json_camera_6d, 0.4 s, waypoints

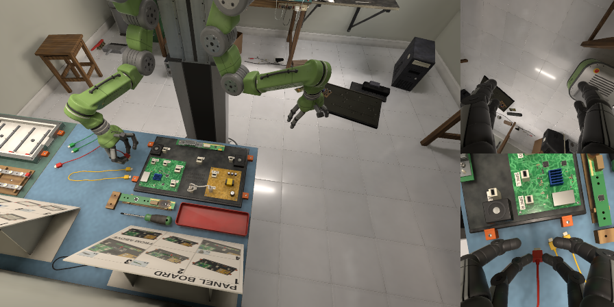R -420 5 900, 28 61 74, -30 79 -54, 44, tips 18 -30 130, 18 30 131, -18 15 145, -18 -15 145. L 330 -154 925, 22 41 88, -95 31 9, 126, tips 18 74 147, 18 -74 147, -18 -74 147, -18 74 147. Base. Camera 825, 1 -55 -83
{"right": {"position": [-0.420, 0.005, 0.900], "rotation": [0.914, 0.071, -0.399, -0.297, 0.787, -0.541], "gripper": 0.044, "thumb": [0.018, -0.030, 0.130], "index": [0.018, 0.030, 0.131], "middle": [-0.018, 0.015, 0.145], "ring": [-0.018, -0.015, 0.145]}, "left": {"position": [0.330, -0.154, 0.925], "rotation": [0.234, 0.857, -0.458, -0.948, 0.305, 0.088], "gripper": 0.126, "thumb": [0.018, 0.074, 0.147], "index": [0.018, -0.074, 0.147], "middle": [-0.018, -0.074, 0.147], "ring": [-0.018, 0.074, 0.147]}, "base": [0.000, 0.000, 0.000]}

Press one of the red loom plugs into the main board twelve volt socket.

{"right": {"position": [-0.417, 0.005, 0.897], "rotation": [0.921, 0.061, -0.384, -0.280, 0.788, -0.548], "gripper": 0.044, "thumb": [0.018, -0.030, 0.130], "index": [0.018, 0.030, 0.130], "middle": [-0.018, -0.003, 0.138], "ring": [-0.018, 0.003, 0.138]}, "left": {"position": [0.330, -0.155, 0.925], "rotation": [0.234, 0.857, -0.459, -0.948, 0.305, 0.087], "gripper": 0.126, "thumb": [0.018, 0.074, 0.147], "index": [0.018, -0.074, 0.147], "middle": [-0.018, -0.074, 0.147], "ring": [-0.018, 0.074, 0.147]}, "base": [0.000, 0.000, 0.000]}
